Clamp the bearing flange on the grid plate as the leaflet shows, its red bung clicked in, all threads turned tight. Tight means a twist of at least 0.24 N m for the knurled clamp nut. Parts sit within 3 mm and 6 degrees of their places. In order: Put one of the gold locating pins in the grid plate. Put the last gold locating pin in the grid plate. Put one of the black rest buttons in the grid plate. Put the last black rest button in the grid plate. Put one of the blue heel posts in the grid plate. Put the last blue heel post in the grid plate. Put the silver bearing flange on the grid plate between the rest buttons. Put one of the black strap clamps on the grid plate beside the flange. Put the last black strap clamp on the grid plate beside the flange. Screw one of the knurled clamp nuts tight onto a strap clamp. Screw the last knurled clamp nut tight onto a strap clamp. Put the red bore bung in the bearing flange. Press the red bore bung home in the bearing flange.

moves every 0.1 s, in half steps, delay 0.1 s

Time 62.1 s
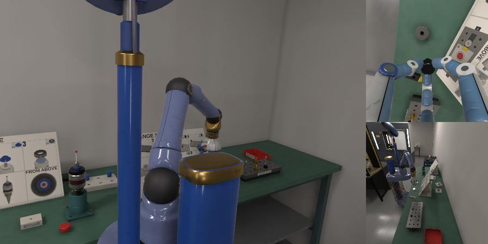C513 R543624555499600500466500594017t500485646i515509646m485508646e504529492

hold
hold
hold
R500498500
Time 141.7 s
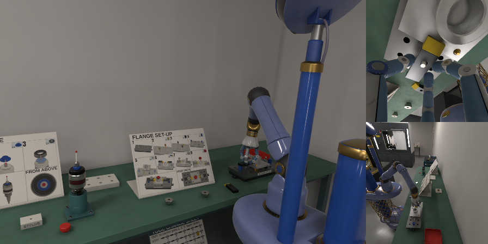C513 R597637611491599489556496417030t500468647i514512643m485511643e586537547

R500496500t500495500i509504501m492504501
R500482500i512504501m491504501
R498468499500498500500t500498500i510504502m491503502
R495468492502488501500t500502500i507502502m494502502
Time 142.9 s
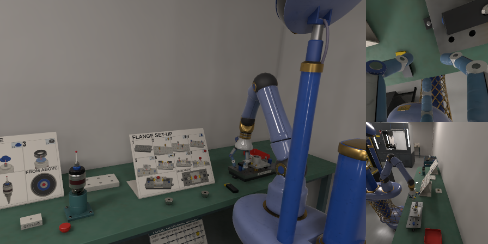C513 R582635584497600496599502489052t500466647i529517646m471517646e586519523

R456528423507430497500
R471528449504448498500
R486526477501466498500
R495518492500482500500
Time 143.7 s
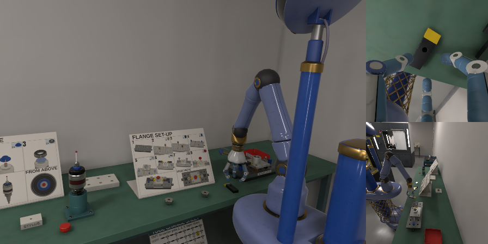C513 R574643570500600500591500540052t500466647i529517646m470517646e585517519

R494532501498500499500
R496540500
R500540500
R500532500
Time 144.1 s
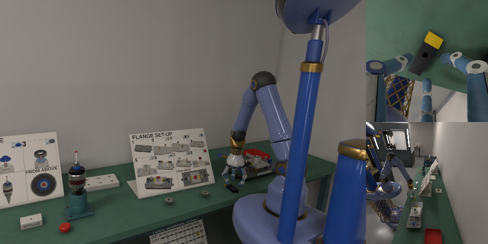C513 R573650570501600499591500540052t500466647i529517646m470517646e582521525

R500524500
R500512500
hold
hold
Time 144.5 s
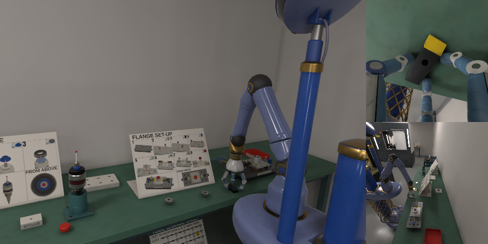C513 R573655570501600500591500540052t500466647i529517646m470517646e581523528

R500500500t500504499i498499500m502499500
Rt500506499i496498500m503498500
Rm503498500
Rt500505500i496498500m503498500
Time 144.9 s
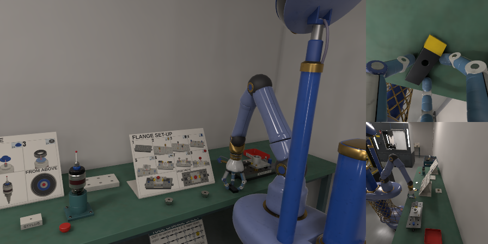C513 R573655570500600500591500540045t500470646i526515646m473516646e581523528

Rt500499500i496498500m503498500
Ri496497500m503498500
Ri501500500m504498500
Rm504498500
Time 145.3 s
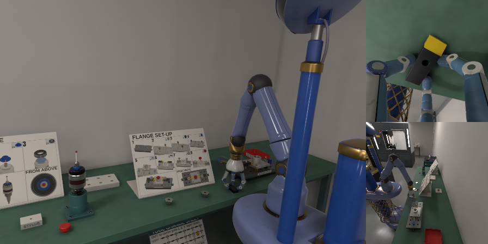C513 R573655570500600500591500540041t500469647i523514647m476514646e581523528

Rm504498500
Rm504497500
Ri500499500m500499500
Rt500506498i492495497m507495497
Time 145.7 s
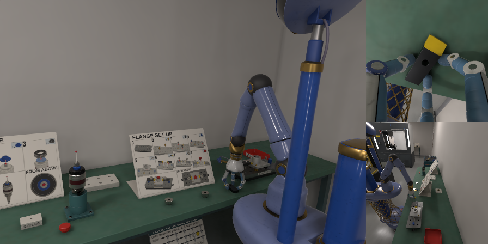C513 R573655570500600500591500540041t500469646i525515647m479513647e581523528

Rt500513496i484491493m514491493
Rt500517494i480488490m519488489
R500496500i487490493m514489492
R500484500500496500500t500519493i493490496m509488494
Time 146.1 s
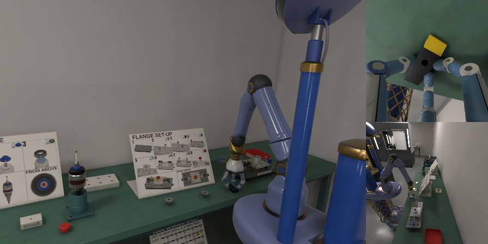C513 R573654570500600500591500540024t500471646i512511642m490511642e581523527

R503470502500492500500i498490499m504488497
R514458516500482500500t500518493i498490498m503487497
R527448531500470500500i498489497m503486496
R541440547500460500500
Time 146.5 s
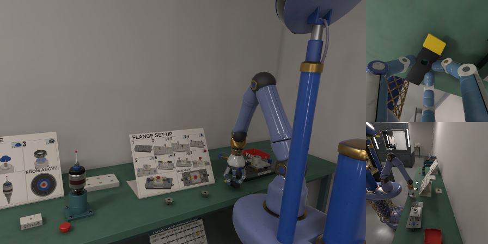C513 R576646574500600500585500553024t500471646i512511643m490511643e585519524

R547436556500454500500i499488497m502485496
R552436561500452500500
R554440565500450500500i500488498m501485496
R561450569500450500500
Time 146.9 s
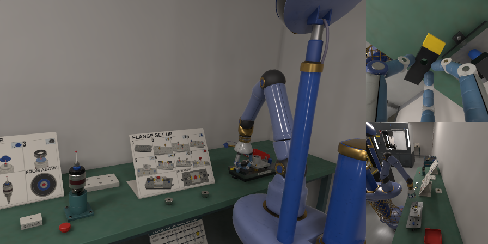C513 R587632587500600500560500580024t500470647i512510643m490510643e594517524

R561462572501450498500t500520492i501489498m500485496
R564476575501450498500
R565486577500450500500i502488498m499485496
R567492578502450501500
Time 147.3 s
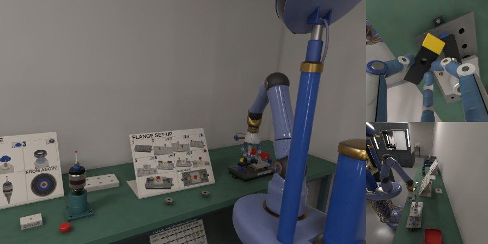C513 R601626603500600499525501597024t500469647i513509643m489509643e600522534

R569498579503450499500
R567500578503452499500
R567498578503452499500
R567498578501452498500
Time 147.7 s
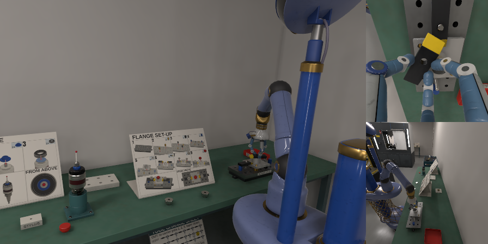C513 R616626621500600499487501599024t500469647i513509644m489509643e609532546

R565498577501452498500i503488498m498486497
R561500572503456499500
R553502562503460499500
R534510540503468499500
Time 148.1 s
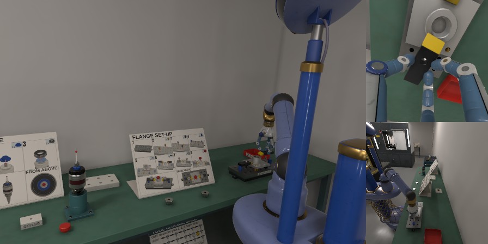C513 R630626636500600499455501589024t500469647i513509644m489509643e617548558

R514518518503478499500
R504512505
R500502500500498500500
R500498500500500500500
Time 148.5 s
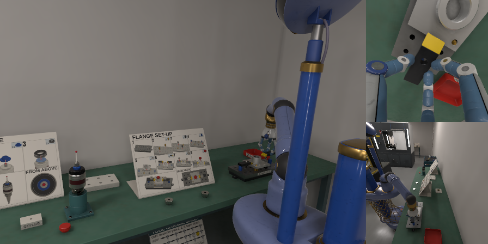C513 R632629639500600500446500584024t500469647i513509644m489509643e619551560

hold
R498498499
R493504503497500501500
R490510505494500501500
R492516502
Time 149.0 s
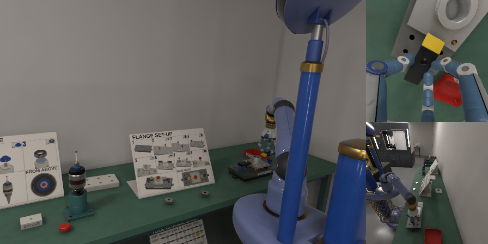C513 R631630639500600498446501584024t500469647i513509644m489509643e619554561

R498518499
R500518500
R500520500
R500520500
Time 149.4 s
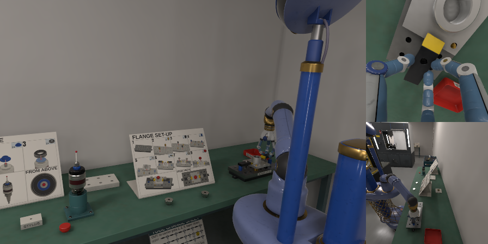C513 R631635640500600498446502584024t500469647i513509644m489509643e619556562

R501516498
R500508500
hold
hold
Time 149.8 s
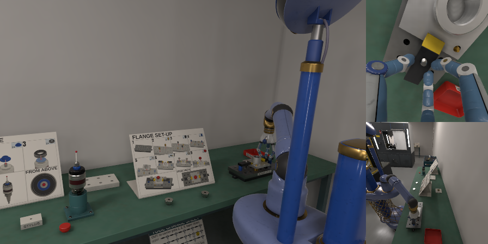C513 R631638639500600497446502584025t500469647i513509644m489509644e619557562

R500500500t500511496i500496499m501496499
Rt500501500i499500500m501500500
Rt500499500i501500500m499500500
Rt500498500i502500500m498500500
Rt500498500i503500500m497500500
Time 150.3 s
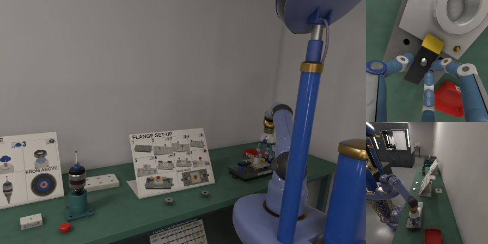C513 R631638640500600497446502584028t500466647i513510644m489511644e619557563

R500496500t500498500i504501500m496501500
R501478498t500494500i513506502m486505502
R499460497t500496500i514506502m484506502
R496446495t500499500i511505502m487505502
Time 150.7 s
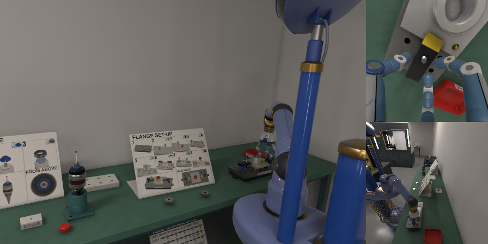C513 R631633639500600498446502584046t500462647i523515645m478514645e619555562

R489442491500498500500t500503499
R470460472t500504500
R449484449500498500500
R434496432t500502500
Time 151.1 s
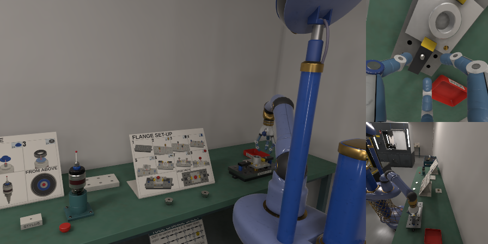C513 R624625633500600498445501583051t500465647i529517646m471517646e615544555

R425498424498498499500
R421500422498496499500
R421502422499496502500
R421504422499496502500
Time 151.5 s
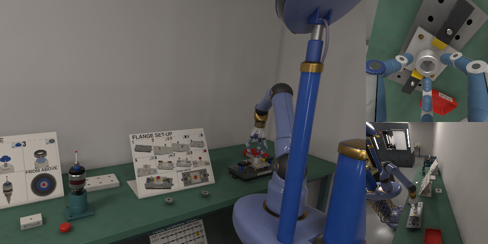C513 R607625616500600499443501582051t500466647i529517646m471517646e608529543

R423508423
R423512423498498499500
R423514423
R423514423499496502500
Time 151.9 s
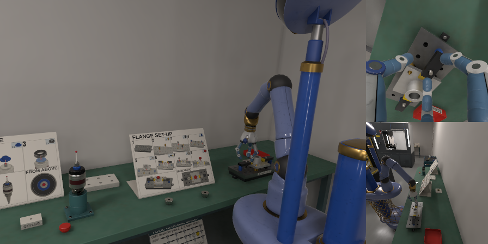C513 R590628599501600499442501581051t500466647i529517646m471517646e601521532

R425514424499496502500
R423516423
R423516423500498500500
R423516423500496500500
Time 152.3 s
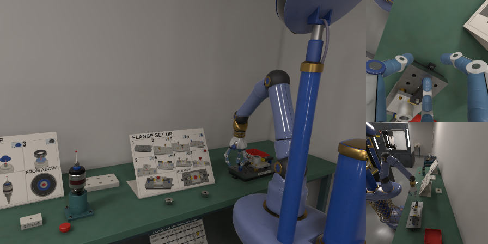C513 R573631582501600500440500580051t500466647i529517646m471517646e595517523

R423514423499496502500
R424514426
R425516424499498502500
R423516423500496500500
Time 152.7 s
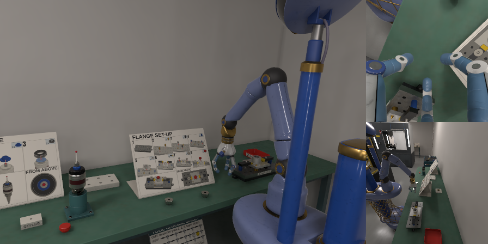C513 R556635565500600500438500579051t500466647i529517646m471517646e590515517

R425516424
R427516428499496502500
R435516435
R458520454
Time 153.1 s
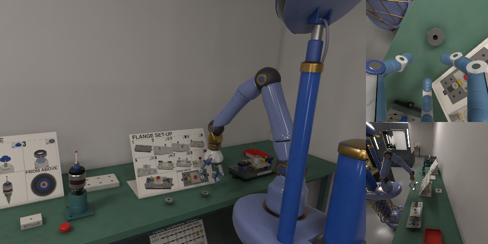C513 R540639549501600501436500577051t500466647i529517646m471517646e582516514

R477524476
R491516492
R498506499500498500500
hold
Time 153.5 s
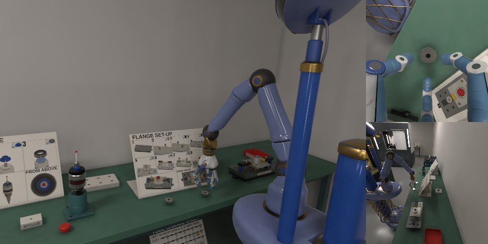C513 R537642546501600501436500577051t500466647i529517646m471517646e579517515

hold
R497512498499500502500
R493526496
R493534496
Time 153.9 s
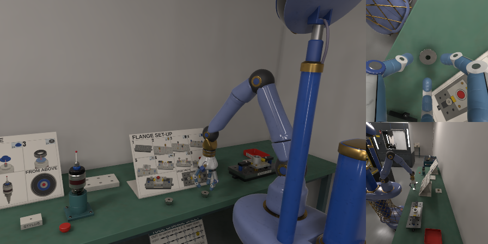C513 R536645546500600500435500576051t500466647i529517646m471517646e578518516

R497536498
R501532498
R500522500
R500510500
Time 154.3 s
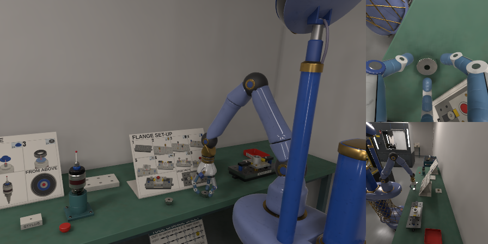C513 R536652545500600500435500576051t500466647i529517646m471517646e574521519

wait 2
R500500500
Rt500503500i498499500m501499500
Rt500505500i497498500m503498500
Rt500505500i497498500
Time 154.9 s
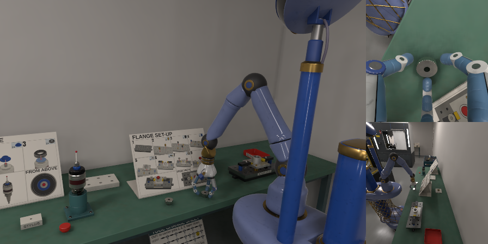C513 R536652545500600500435500576049t500468647i528516646m472517646e573522520

Rt500505500i497498500m503498500
Rt500505500i497498500m503498500
Rt500505500i497498500m503498500
Rt500505500i497498500m503498500
